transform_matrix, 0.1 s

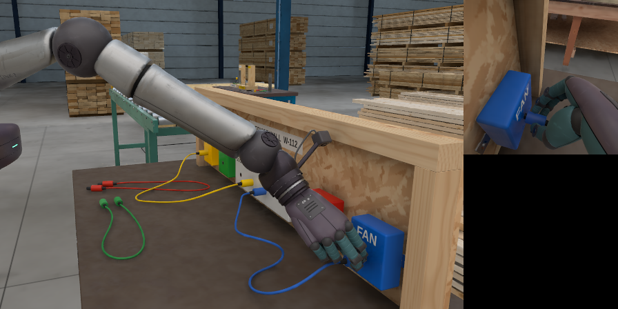R 837 -216 83, 53 14 -84, 26 -97 0, 12, tips 14 32 124, 23 58 125, 6 60 125, -10 43 56, -22 42 51. Base. Camera 604 -848 412, 5 97 -23, 100 -5 0
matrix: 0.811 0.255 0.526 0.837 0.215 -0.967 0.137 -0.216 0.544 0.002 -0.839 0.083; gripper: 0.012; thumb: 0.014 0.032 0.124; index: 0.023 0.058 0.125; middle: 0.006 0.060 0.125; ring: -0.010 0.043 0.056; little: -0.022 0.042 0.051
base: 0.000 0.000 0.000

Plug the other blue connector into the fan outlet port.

matrix: 0.809 0.247 0.534 0.847 0.208 -0.969 0.133 -0.206 0.550 0.004 -0.835 0.083; gripper: 0.000; thumb: 0.020 0.061 0.112; index: 0.021 0.045 0.120; middle: 0.005 0.044 0.118; little: -0.021 0.041 0.052
